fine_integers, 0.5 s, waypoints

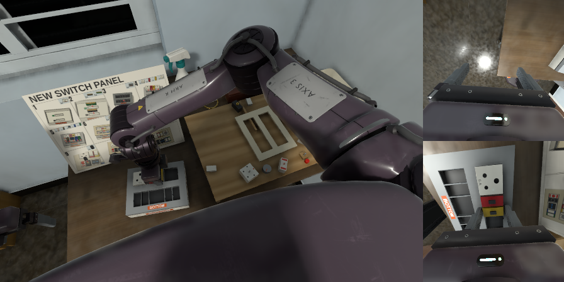R 396 67 63, 0 0 -100, 98 -18 0, 51. L 332 421 127, 0 0 -100, 0 -100 0, 110. Base. Head -20 60. Camera 117 -19 697, 47 -17 -87, -34 -94 0
39608,6727,6264,-24116,-20125,24,5080,33218,42140,12679,31398,-2,-27,11000,0,0,0,-3482,10487

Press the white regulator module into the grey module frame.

37943,2057,10832,-25367,-18507,-3,5680,33223,42141,12655,31409,-2,-33,11000,-27,-4,-1,-3474,10487
